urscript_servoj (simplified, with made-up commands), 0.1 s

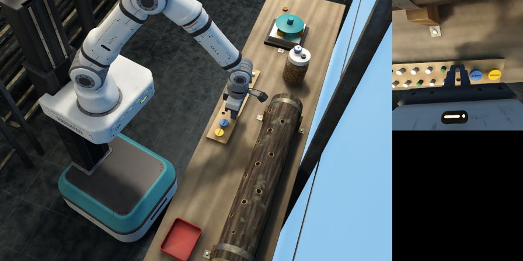R joints -25 30 111 0 38 14, 505 212 33, 0 0 -100, 19 -98 0, 11. Torso joints 478. Base. Camera 839 -567 1161, -30 47 -83, 84 54 0
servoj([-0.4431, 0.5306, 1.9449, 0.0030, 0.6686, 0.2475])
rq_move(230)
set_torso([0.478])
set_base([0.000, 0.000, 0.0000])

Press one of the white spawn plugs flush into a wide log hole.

servoj([-0.4407, 0.5157, 1.9470, -0.0029, 0.6764, 0.2498])
rq_move(254)
